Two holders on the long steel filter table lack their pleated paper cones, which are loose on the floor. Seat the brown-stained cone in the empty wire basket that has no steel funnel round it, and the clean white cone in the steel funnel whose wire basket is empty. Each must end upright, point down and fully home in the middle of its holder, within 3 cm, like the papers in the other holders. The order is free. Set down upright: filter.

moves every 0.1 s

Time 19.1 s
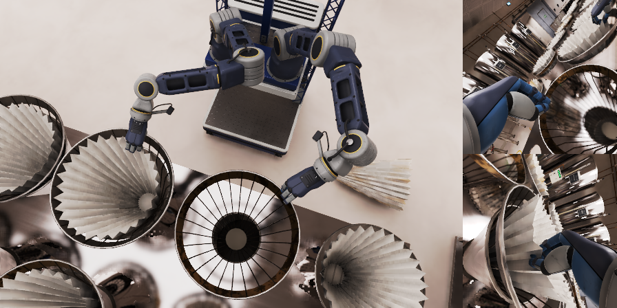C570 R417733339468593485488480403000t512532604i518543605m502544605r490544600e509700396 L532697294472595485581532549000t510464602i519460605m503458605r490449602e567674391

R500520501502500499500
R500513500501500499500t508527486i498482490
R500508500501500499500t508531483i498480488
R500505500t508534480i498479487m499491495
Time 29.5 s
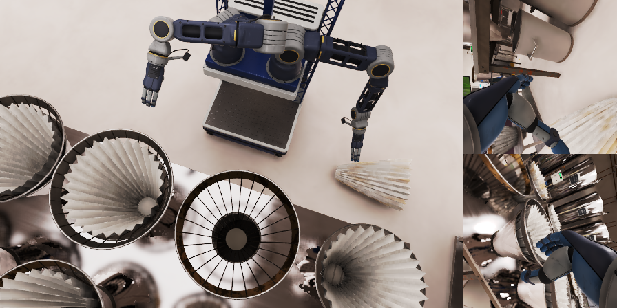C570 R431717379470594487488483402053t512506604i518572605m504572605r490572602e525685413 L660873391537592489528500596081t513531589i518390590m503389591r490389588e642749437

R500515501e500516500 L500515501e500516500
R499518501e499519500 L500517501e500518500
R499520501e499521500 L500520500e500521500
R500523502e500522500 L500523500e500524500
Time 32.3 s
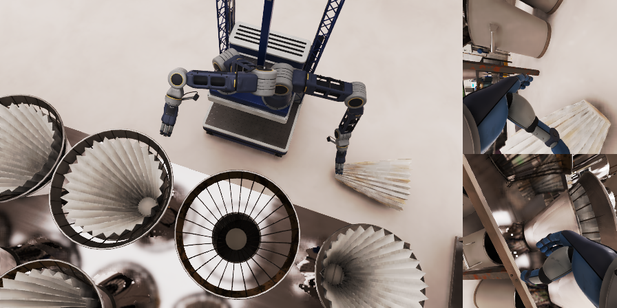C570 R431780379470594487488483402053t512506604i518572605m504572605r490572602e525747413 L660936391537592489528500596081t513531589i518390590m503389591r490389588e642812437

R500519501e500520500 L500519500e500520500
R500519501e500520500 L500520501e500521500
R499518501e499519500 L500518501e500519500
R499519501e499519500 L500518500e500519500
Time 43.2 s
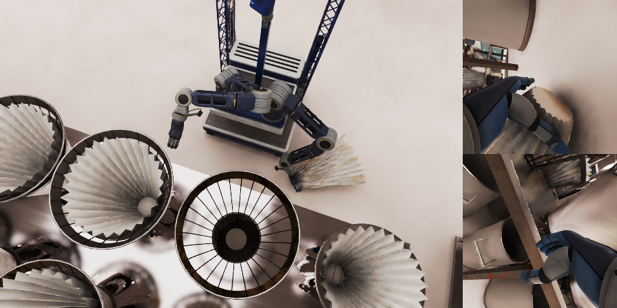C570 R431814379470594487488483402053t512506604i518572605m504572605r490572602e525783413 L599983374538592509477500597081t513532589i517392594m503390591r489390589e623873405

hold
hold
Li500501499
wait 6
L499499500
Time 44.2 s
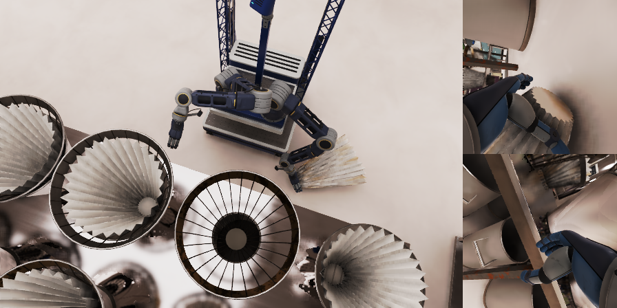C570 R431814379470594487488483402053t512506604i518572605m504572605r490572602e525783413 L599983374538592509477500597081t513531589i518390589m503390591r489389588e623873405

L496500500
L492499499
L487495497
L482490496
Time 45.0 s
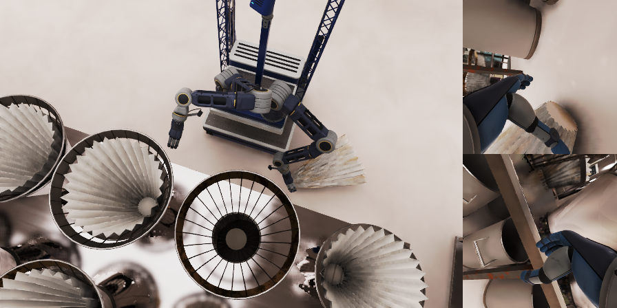C570 R431814379470594487488483402053t512506604i518572605m504572605r490572602e525783413 L587971371538592509477500597081t513531589i518390589m503390591r489389588e621868400

L493458498e507473496
L496463499
L499473500
L500483501
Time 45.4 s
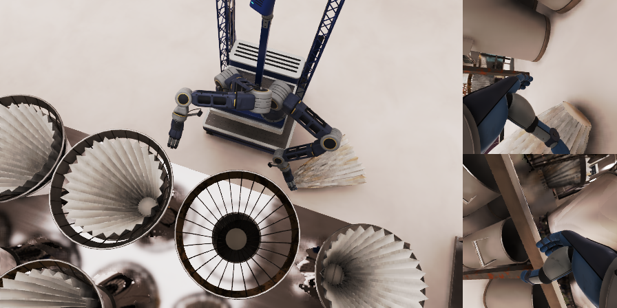C570 R431814379470594487488483402053t512506604i518572605m504572605r490572602e525783413 L585955371538592509477500597081t513531589i518390589m503390591r489389588e624857398

L500492500
L500497500
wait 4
Lt500499501i500501502
Lt500495505i500506506m500503503r500501501
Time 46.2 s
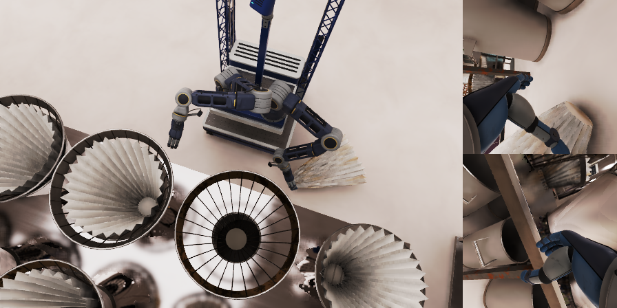C570 R431814379470594487488483402053t512506604i518572605m504572605r490572602e525783413 L585954371538592509477500597081t513531589i518390590m503390591r489389588e624856398

Lt502489509i500512510m500510508r500507506
Lt501484512i500517512m500513510r500514511
Lt500484510m500514510r500516511
Li500511506m500512508r500511507
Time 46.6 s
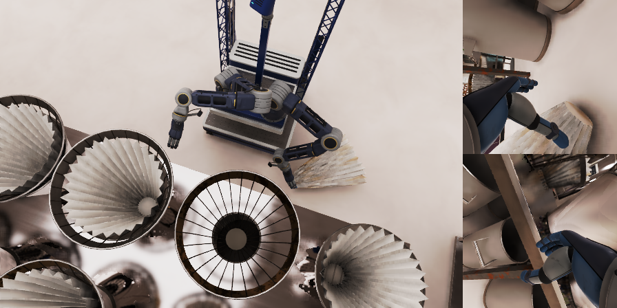C570 R431814379470594487488483402053t512506604i518572605m504572605r490572602e525783413 L585954371538592509477500597081t514517600i518405602m503402601r489401597e624856398

Lt500494503m500509505r500509505
hold
Lt500496502i500502501m500504501r500505502
L503497502500500501500t499487501i500512501m500513500r500514500
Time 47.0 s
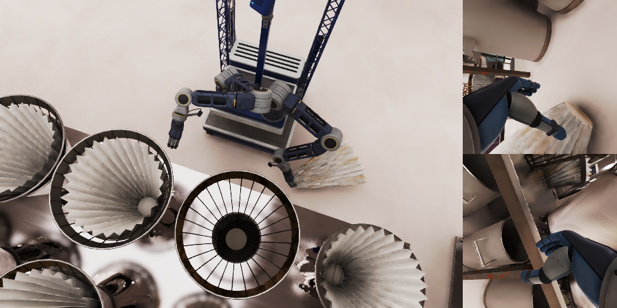C570 R431814379470594487488483402053t512506604i518572605m504572605r490572602e525783413 L585954371538592509477500597081t513511603i518411604m503410606r489409602e624856398

L509494504500499503500t499488501
L518489508500497505500t499487500i500513500m500511499r500511500e518482520
L526484512500496507500t500496500i500502500m500502500r500505500e524475531
L535479515501495509500t500487500i500507500m500504500r500506500e528464542
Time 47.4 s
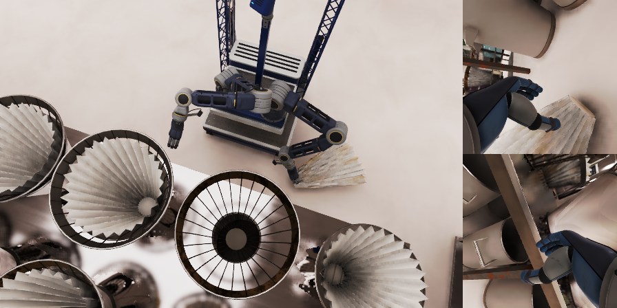C570 R431814379470594487488483402053t512506604i518572605m504572605r490572602e525783413 L592950374531594511473498596060t512496604i518425605m503423605r489423602e631848406

L541476519501494511500t500496500i500504500m500505500e527453549
L544473521501493513500m500505500r500504500e521446553
L545472521501493513500t500495500i500503500m500502500e513446553
L544472521502492513500t500501500i500501500m500502500e506448552
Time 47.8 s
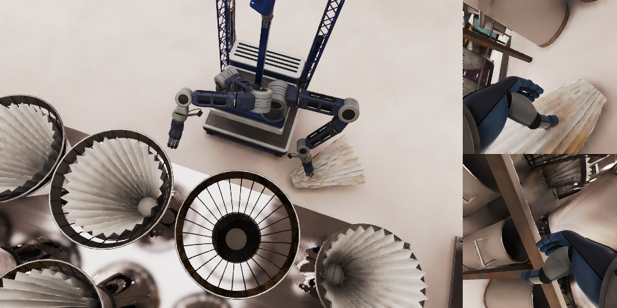C570 R431814379470594488488483402053t512506604i518572605m504572605r490572602e525783413 L610939383513598515465491593050t512491604i518429605m503427605r489428602e640827429

L543470522502491512500
L542469522501491512500i500499500
L542469522501491512500t500502500
L541469523502490512500
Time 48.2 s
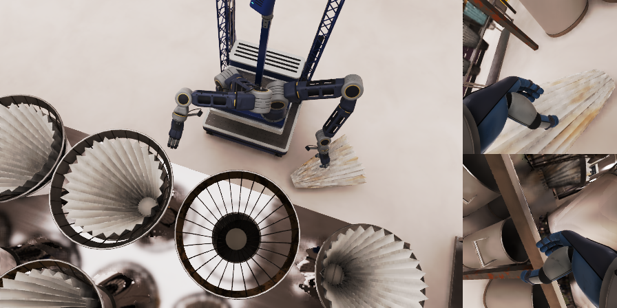C570 R431814379470594487488483402053t512506604i518572605m504572605r490572602e525783413 L628926393493598517455481587050t512492605i518429605m503429605r489428602e637805446

L540468523502489512500
L540468524501488512500
L539469525500488513500
L539470525500488513500
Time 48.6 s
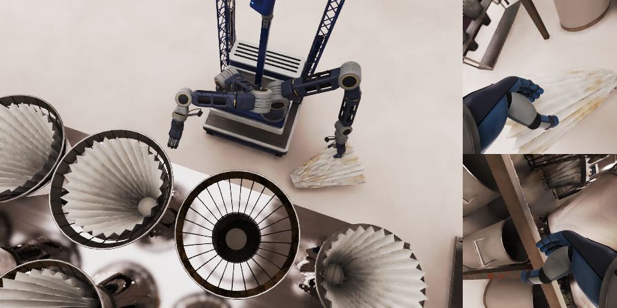C570 R431814379470594487488483402053t512506604i518572605m504572605r490572602e525783413 L645912403472595515445471578051t512492605i518429605m503429605r489428602e628788448

L538471524500487512500
L537475524500486512500
L537480523501486512500
L536487521502486512500
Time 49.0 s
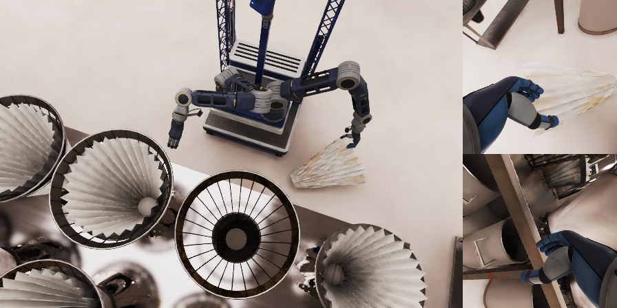C570 R431814379470594487488483402053t512506604i518572605m504572605r490572602e525783413 L661901413453588508436460566051t512492605i518429605m503429605r489428602e625784444

L534493519502486512500
L532501516502485512500
L531508513502486512500
L527516510503486512500
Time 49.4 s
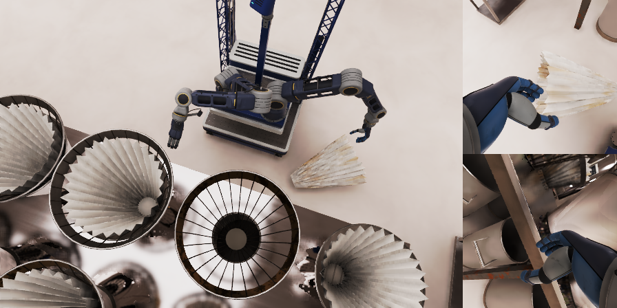C570 R431814379470594487488483402053t512506604i518572605m504572605r490572602e525783413 L675901420437577498432446550051t512492605i518429605m503429605r489428602e631795442

L523523507503486512500
L519526503503488512500
L514525501502489510500
L509521500502492507500
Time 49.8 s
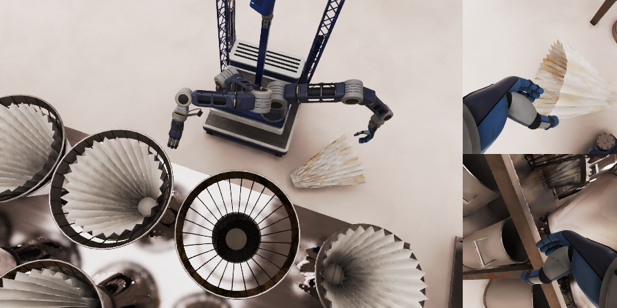C570 R431814379470594487488483402053t512506604i518572605m504572605r490572602e525783413 L683911421425565488435432535051t512492605i518429605m503429605r489428602e639813440

L505515501501495505500
L502508500501497503500
hold
L500500500
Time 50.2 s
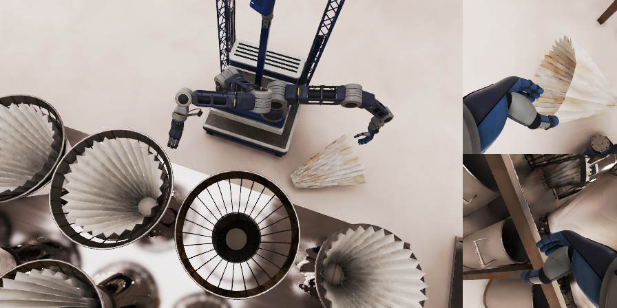C570 R431814379470594487488483402053t512506604i518572605m504572605r490572602e525783413 L685916421423562485437428530051t512492605i518429605m503429605r489428602e641819440

hold
Lt500499500i500501500m500501500r500501500
L498501500t500495500i500505500m500505500r500505500
L494503499
L489507497499500501500i500505500m500505500r500505500
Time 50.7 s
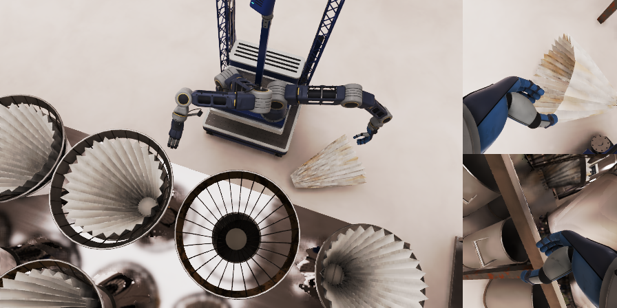C570 R431814379470594487488483402053t512506604i518572605m504572605r490572602e525783413 L683917421423561485437428530043t512488605i518433605m503433605r489433602e641819440

L484511496t500496500i500505500m500505500r500505500
L480515496t500496500i500505500m500505500r500505500
L479515495500499500500t500496500i500505500m500505500r500505500
L483512496500499501500t500496500i500505500m500505500r500505500
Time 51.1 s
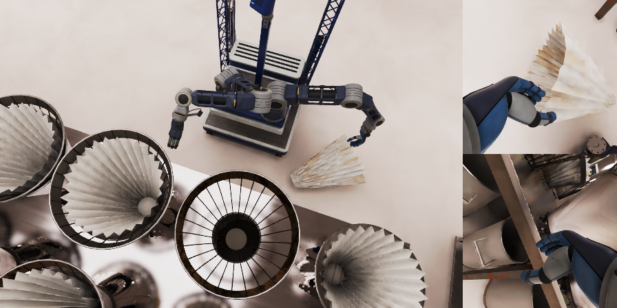C570 R431814379470594487488483402053t512506604i518572605m504572605r490572602e525783413 L674924419422560484438428530033t513484605i518439605m503438605r489438602e640818439

L488508497t500496500i500505500m500505500r500505500
L493504499t500496500i500505500m500505500r500505500
Lt500495500i500505500m500505500r500505500
L500499500t500495500i500505500m500505500r500505500
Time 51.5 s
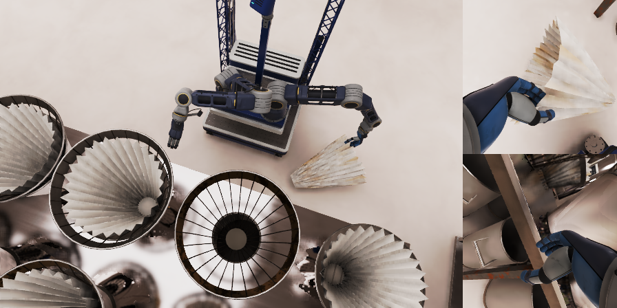C570 R431814379470594487488483402053t512506604i518572605m504572605r490572602e525783413 L672925418422560484438427530023t513480605i518445605m503444605r489444602e640818438

Lt500495500i500505500m500505500r500505500
Lt500495500i500505500m500505500r500505500
Lt500495500i500505500m500505500r500505500
Lt500495500i500506500m500505500r500505500
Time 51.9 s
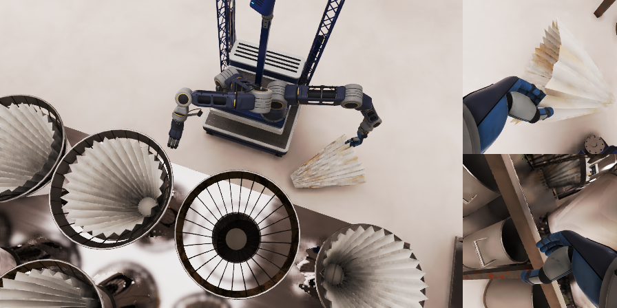C570 R431814379470594487488483402053t512506604i518572605m504572605r490572602e525783413 L672925418422560484438427530013t513475605i518450606m503450606r489449603e640818438

Lt500500499i500506500m500505500r500500499
Li500506500m500501500
Lt500495499i500503499m500501499r500502499
Lt502477493i499509496m500505497
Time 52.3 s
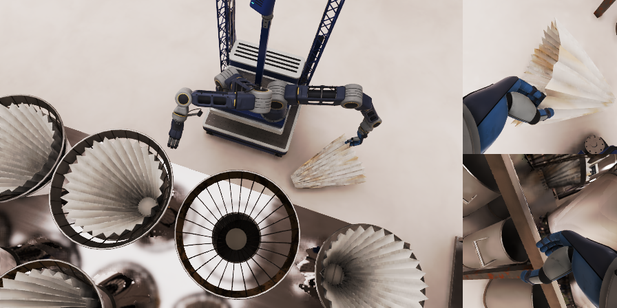C570 R431814379470594487488483402053t512506604i518572605m504572605r490572602e525783413 L672925418422560484438427530011t513476605i518454606m503452605r489450602e640818438

Lt504463483i498517491m501510495r501503499
Lt506457475i498522487m501513493r501506498
Lt506459476
hold
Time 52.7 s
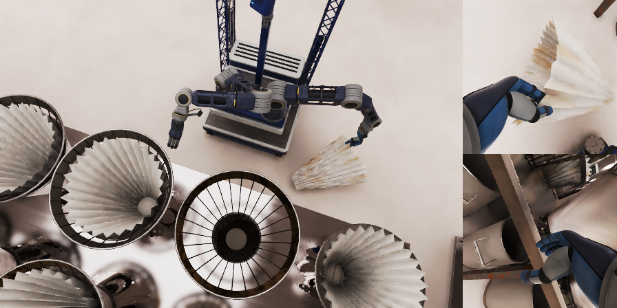C570 R431814379470594487488483402053t512506604i518572605m504572605r490572602e525783413 L672925418422560484438427530007t513473604i518454605m505452605r490450602e640818438

hold
Lt506460476
R500498501
R500496501e500497500 L500496500e500497498
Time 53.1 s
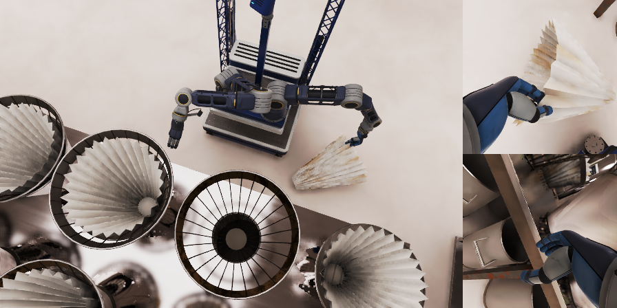C570 R431813379470594487488483402053t512506604i518572605m504572605r490572602e525783413 L672925418422560484438427530007t513473604i518454605m505452605r490450602e640818438

R500493501e500493500 L500492500e500493498
R499489501e499489499 L500489500e500489499
R499486501e499486500 L499486501i498524486r500506498e500486500
R500483501e500483500 L500482501e500483500
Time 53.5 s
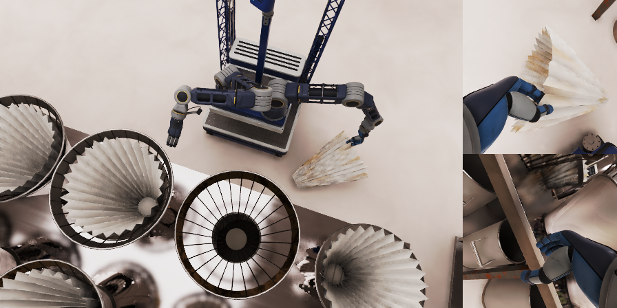C570 R431808379470594487488483402053t512506604i518572605m504572605r490572602e525779413 L672920418422560484438427530007t515472604i518453606m505453605r490453601e640813438

R500480501e500480500 L500479501e500480500
R500476501e500478500 L500477500e500478500
R500474501e499477501 L500474500e499476500
R500474501e499478501 L500474500e499476500
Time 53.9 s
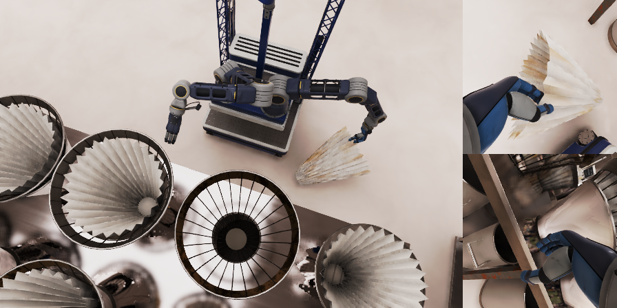C570 R431798379470594488488483402053t512506604i518572605m504572605r490572602e525769414 L672909418422560484438427530006t516472604i517453606m505454605r489455601e640804438

R500476501e499479501 L500476500t502461477i498526485e499477500
R499478501e500480500 L499478500e500480500
R499479501e500480500 L500479501e500480500
R500479501e500480500 L500479501e500480500
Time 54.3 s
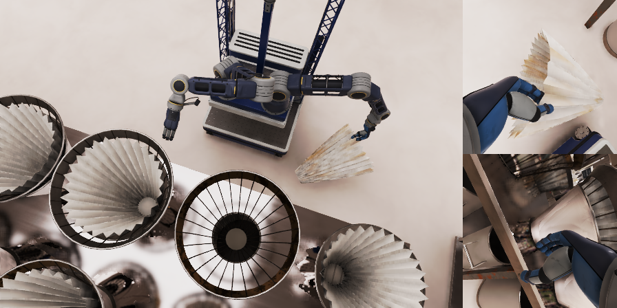C570 R431788379470594488488483402053t512506604i518572605m504572605r490572602e525760414 L672900418422560484438427530006t516472604i518453606m505454605r489455601e640794438

R500480501e500480500 L500480501e500481501
R500481501e500480500 L500481500t501461477m499511494r501503499e501482501
R500480501e500480500 L500480500e500481500
R500480501e500480500 L500479500e500480500
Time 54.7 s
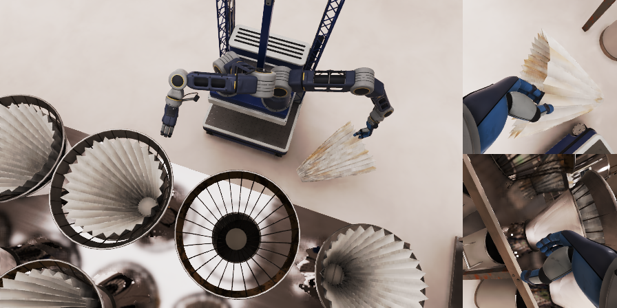C570 R431780379470594487488483402053t512506604i518572605m504572605r490572602e525751414 L672891418422560484438427530006t516472604i518453606m504454605r490455601e640785438

R499478501e500480500 L500478501e500479500
R499479501e499480500 L500479501e500480500
R500480501e500480500 L500480500t500461477m500511495e500480500
R500480501e500480500 L499480500e500480500
